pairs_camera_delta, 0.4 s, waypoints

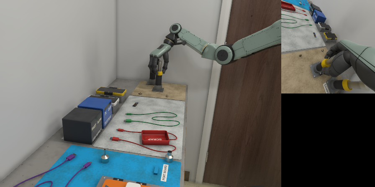R 110 -133 1352, -2 94 34, -89 14 -44, 35, tips 20 26 149, 31 79 151, 8 81 151, -13 48 80. Camera 461, 4 -94 -35

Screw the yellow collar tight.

position x=+0 y=+0 z=+1 rotation rx=-0.8 ry=+19.1 rz=+7.0 grip=-18 thumb thumb_x=+0 thumb_y=+13 thumb_z=-2 index index_x=-1 index_y=-5 index_z=-2 middle middle_x=+0 middle_y=-6 middle_z=-2 ring ring_x=+0 ring_y=+0 ring_z=-4
